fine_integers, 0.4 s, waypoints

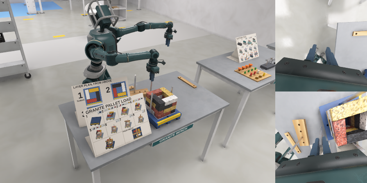R 540 -321 258, 1 0 -100, 65 -76 1, 11. L 594 438 273, 0 1 -100, 49 -87 0, 32. Base. Camera 674 -1660 1034, -15 82 -56, 98 21 5
54015,-32072,25816,29437,10944,215,1099,59422,43809,27280,-30351,-7915,-38,3208,0,0,0

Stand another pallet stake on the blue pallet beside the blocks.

56903,-35123,25691,29006,11815,187,8,59435,43843,27243,-30352,-7918,-25,3208,0,1,0
